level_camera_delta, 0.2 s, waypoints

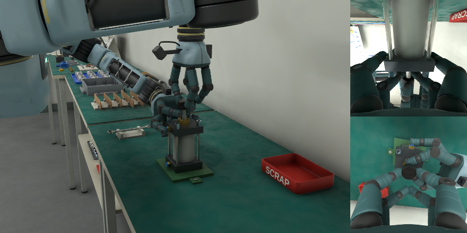R 34 191 753, 0 100 0, -52 0 85, 19, tips 19 -17 130, 19 18 131, -19 5 126, -19 -5 126. L 15 237 749, 36 7 -93, 93 0 36, 70, tips 19 40 131, 19 -46 132, -19 -10 132, -19 11 130. Base. Camera 359, 0 29 96, 100 1 0

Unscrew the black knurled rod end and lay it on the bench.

R491499507500424500485t500527486i500461475m500476484r500524484 L500500500500500500485t500473495i500547489m500538471r500463474
